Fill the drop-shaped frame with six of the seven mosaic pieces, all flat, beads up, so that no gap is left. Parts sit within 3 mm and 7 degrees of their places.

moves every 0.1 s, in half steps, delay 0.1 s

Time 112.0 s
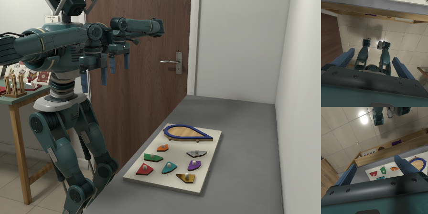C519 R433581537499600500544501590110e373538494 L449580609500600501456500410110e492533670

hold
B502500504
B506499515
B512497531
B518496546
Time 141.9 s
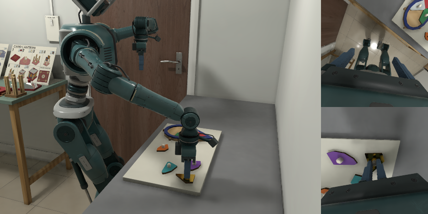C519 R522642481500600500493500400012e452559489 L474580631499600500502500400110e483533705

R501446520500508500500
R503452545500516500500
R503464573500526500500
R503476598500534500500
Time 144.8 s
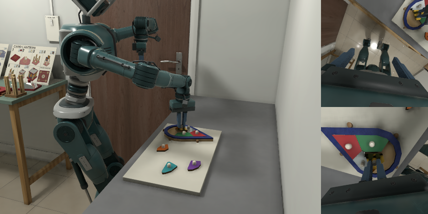C519 R524638578500600499404499473012e483563519 L474580632500600500502500400110e483533705

R500510500
R500510500
R501510498
R503506497
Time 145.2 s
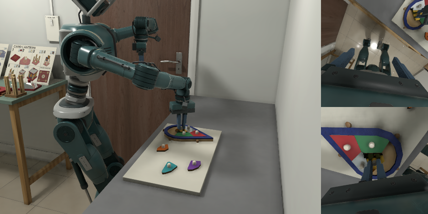C519 R524641578500600499404499473012e483564519 L474580632500600500502500400110e483533705

R503504497
hold
hold
R500500500500500500511
hold
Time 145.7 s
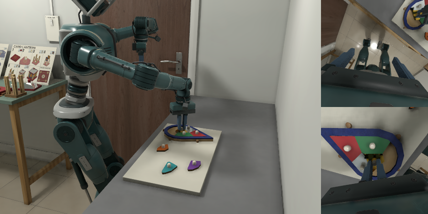C519 R525641578500600499404499473013e483564519 L474580632500600500502500400110e483533705

hold
hold
R500492500
R500478500
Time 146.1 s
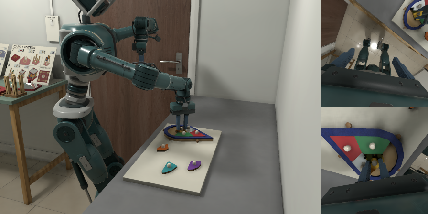C519 R525640578500600499404499473023e483564519 L474580632500600500502500400110e483533705

R501470487
R504474466500498500500
R505482437
R507482410500498500500
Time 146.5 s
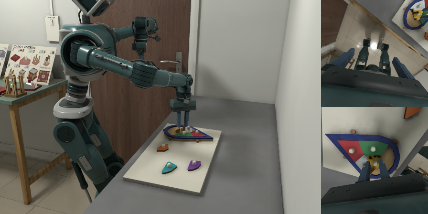C519 R525635571500600499404499472023e481561514 L474580632500600500502500400110e483533705

R508484389
R510488378500496500500e452482444
R510494372e448482447
R510498372498498500500e452488456
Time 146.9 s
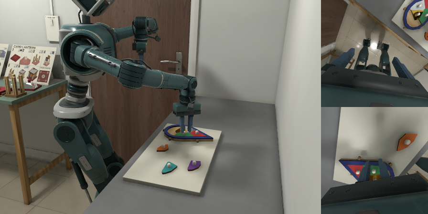C519 R528632542500600500405499470023e470558501 L474580632499600500502500400110e483533705

R510504372498498500500e456492463
R510510372500496498500
R509516376
R509522385498498500500
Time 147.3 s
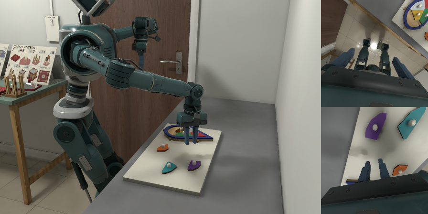C519 R530634519500600500405500468023e462557494 L474580632500600500502500400110e483533705

R508522405498498500500
R504520433
R501512463500498500500
R501506485
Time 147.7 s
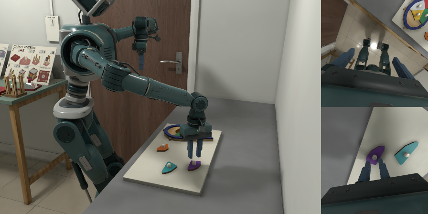C519 R531638503500600500406500466023e460559494 L474580631500600500502500400110e483533705

hold
hold
R500512502
R500524502500500498500
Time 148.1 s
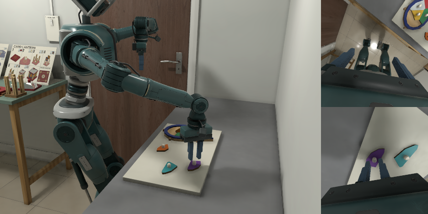C519 R531640503500600500406500466023e460559494 L474580632500600500502500400110e483533705

R500528500
R500522500
R500512500
R498504500
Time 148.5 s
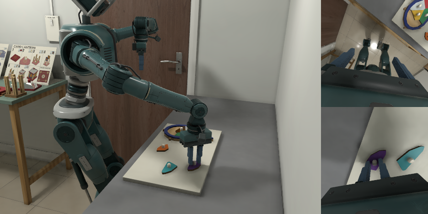C519 R531644503500600500406500466023e461561494 L474580632500600500502500400110e483533705

hold
hold
R500500500500500500476
hold
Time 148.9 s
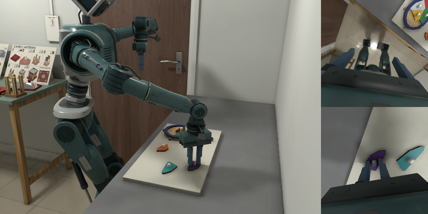C519 R531644503500600500406500466017e461561494 L474580632500600500502500400110e483533705

hold
hold
hold
hold
R500476500
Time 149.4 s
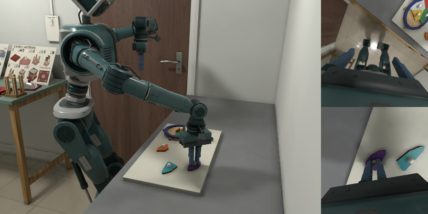C519 R531644503500600500406500466013e461561494 L474580632500600500502500400110e483533705

R500454502500498500500
R498444517500482500500
R495452538500462500500
R492464562498440500500
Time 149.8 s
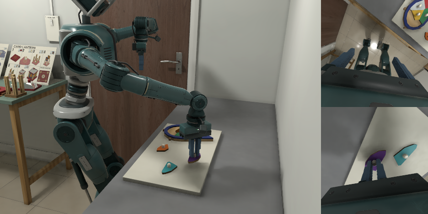C519 R530634507501600500411501454013e459557493 L474580631500600500502500400110e483533705

R489478583499420502500
R487486598500406502500e514490509
R485492600500402502500e524492515
R484496603500400502500e527494518
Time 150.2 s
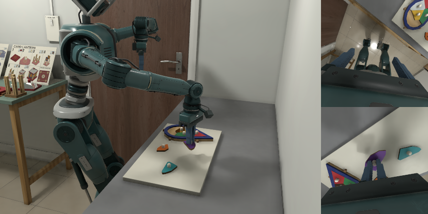C519 R527630526500600499457499410013e462556494 L474580632499600500502500400110e483533705

R484498605500398502500
R484498605502398500500
R484500603502400501500
R484502603500400502500
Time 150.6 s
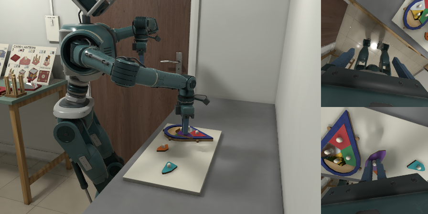C519 R523630551500600499539499408013e469556500 L474580631500600500502500400110e483533705

R486504604500398500500
R484506605502398500500
R483508601502400501500e546504555
R484508594502406501500e545498557
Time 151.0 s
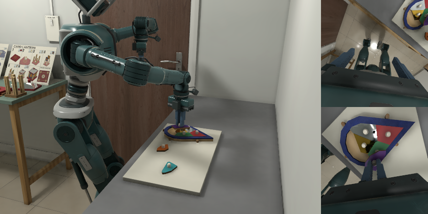C519 R520631570499600499587500451013e479558511 L474580631500600500502500400110e483533705

R488508585502416500500e537500553
R491510564500438500500e527510543
R494516543500458500500e518512533
R496524519
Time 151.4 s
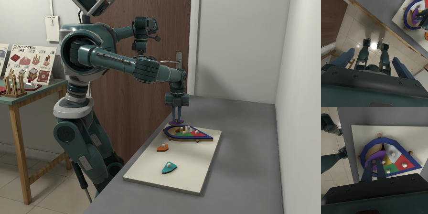C519 R518633584499600499600501498013e485559520 L474580632500600500502500400110e483533705

R499528504500494500500
R500520500
hold
hold
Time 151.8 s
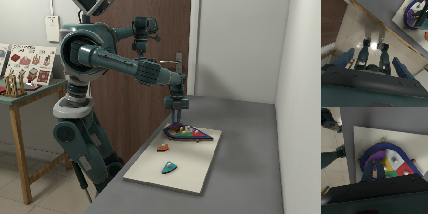C519 R518637585499600498600501500013e486561522 L474580632500600500502500400110e483533705

hold
R500502498
R500506498
R500508498
R500510500
R500510500
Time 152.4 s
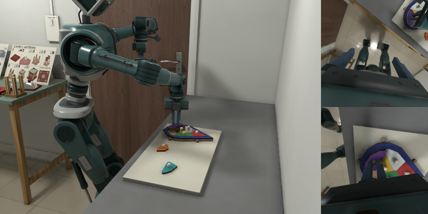C519 R518639585499600498600501500013e485561522 L474580632500600500502500400110e483533705

R500510500
R500508502
R501506504
R501504504
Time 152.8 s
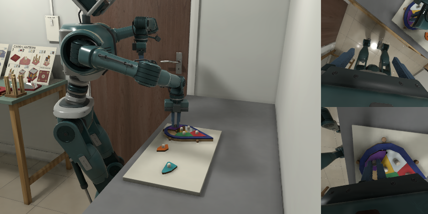C519 R518641585499600498600501500013e486562522 L474580632500600500502500400110e483533705

hold
hold
R500500500500500500511
hold
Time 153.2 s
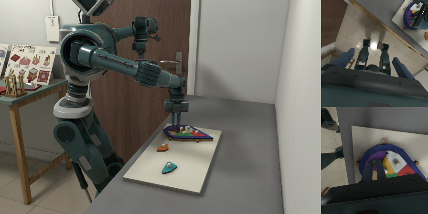C519 R518641585500600498600500500019e486562522 L474580632500600500502500400110e483533705

hold
hold
R500498500
R500486500
R499472496
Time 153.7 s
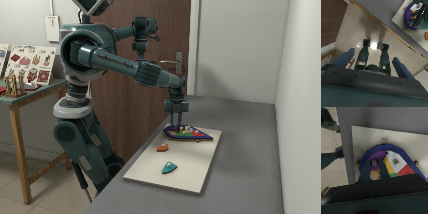C519 R518641585499600498600501500024e486562522 L474580632500600500502500400110e483533705

R492470477
R484478452500498500500
R475484422500496500500
R467486397500496500500
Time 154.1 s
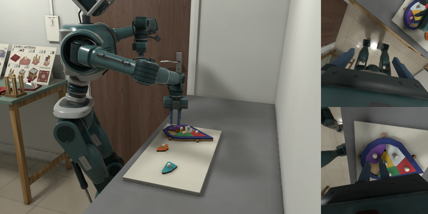C519 R515635576500600499600500502024e480559513 L474580632499600500502500400110e483533705

R459490382500496500500
R456500377500496500500
R459512382500496502500
R465522395500496502500
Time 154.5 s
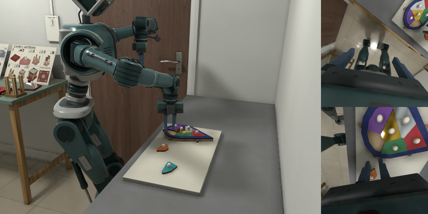C519 R507634553500600499600500504024e462556494 L474580631499600500502500400110e483533705

R473524420e442492465
R481520447498498500500
R492512475
R498506492
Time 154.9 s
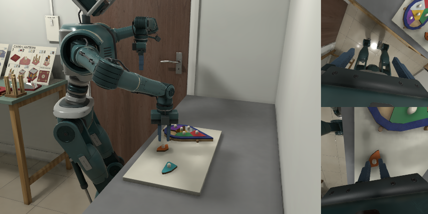C519 R502638538499600499600501506024e453555489 L474580632499600500502500400110e483533705

hold
hold
R500512500
R500524498
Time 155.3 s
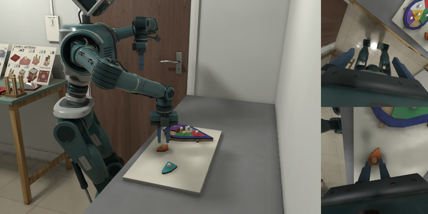C519 R502639538499600499600501506024e453556489 L474580632500600500502500400110e483533705

R500528498
R500520500
R500510500
R500504500
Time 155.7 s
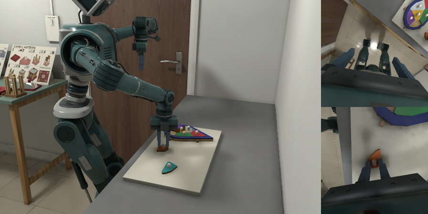C519 R502644538499600499600501506024e454557490 L474580632500600500502500400110e483533705

hold
hold
R500500502500500500476
hold
